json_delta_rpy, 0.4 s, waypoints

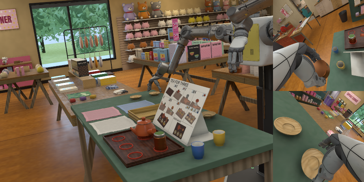R 386 -828 42, 1 -2 -100, 38 -92 2, 104, tips 8 -15 130, 25 115 134, 7 118 133, -11 118 129. L 461 304 352, 1 0 -100, -80 -59 0, 51, tips 13 -15 134, 25 -82 135, 7 -83 135, -11 -47 60. Base. Camera 1373 1403 593, -34 -92 -21, -92 37 -11

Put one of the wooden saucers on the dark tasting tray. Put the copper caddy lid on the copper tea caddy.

{"right": {"position": {"x": 0.4, "y": -0.6, "z": -14.6}, "rotation": {"roll": -0.1, "pitch": 0.0, "yaw": 0.0}, "thumb": {"thumb_x": 0.2, "thumb_y": -0.1, "thumb_z": 0.0}, "index": {"index_x": 0.3, "index_y": 4.5, "index_z": -2.4}, "middle": {"middle_x": -0.1, "middle_y": 0.0, "middle_z": -0.1}, "ring": {"ring_x": 0.1, "ring_y": 0.0, "ring_z": 0.0}}, "left": {"position": {"x": 0.0, "y": 0.1, "z": 0.1}, "grip": 0.35, "thumb": {"thumb_x": 0.0, "thumb_y": -19.0, "thumb_z": -3.0}, "index": {"index_x": -0.7, "index_y": 10.9, "index_z": -1.7}, "middle": {"middle_x": -0.2, "middle_y": 7.9, "middle_z": -1.8}, "ring": {"ring_x": 0.0, "ring_y": -0.1, "ring_z": 0.0}}}
